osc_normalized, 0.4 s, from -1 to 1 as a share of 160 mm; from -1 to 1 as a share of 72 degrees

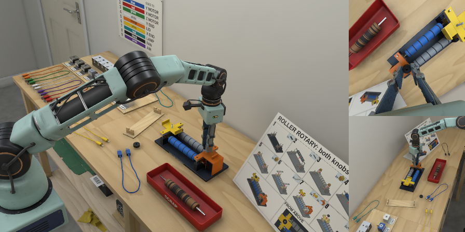R 654 -75 110, 0 0 -100, 41 91 0, 26. Base. Camera -72 -739 888, 54 63 -56, 77 -64 2

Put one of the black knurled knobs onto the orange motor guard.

[0.000, 0.000, -0.057, 0.000, 0.000, 0.000, 1.00, 0.000, 0.000, 0.000]
